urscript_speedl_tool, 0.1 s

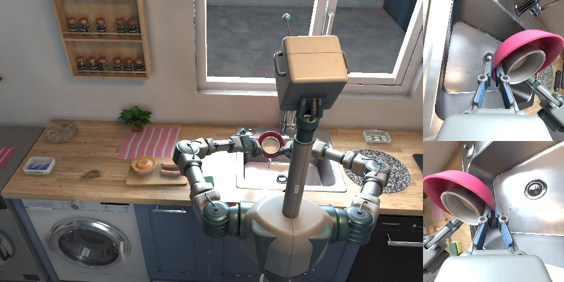R 349 1194 1418, -38 68 62, 79 59 -16, 4. L 240 1193 1424, 44 68 58, 81 -58 6, 6. Base. Camera 1287, 0 62 78, 100 0 0

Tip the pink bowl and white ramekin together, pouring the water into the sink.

speedl(in_tool([0.009, 0.004, 0.012, 0.22, 0.38, -0.20]), a=5) # right
rq_move(255) # right
speedl(in_tool([0.007, -0.003, 0.017, -0.22, 0.36, 0.18]), a=5) # left
rq_move(255) # left
set_base([0.000, 0.000, 0.00])
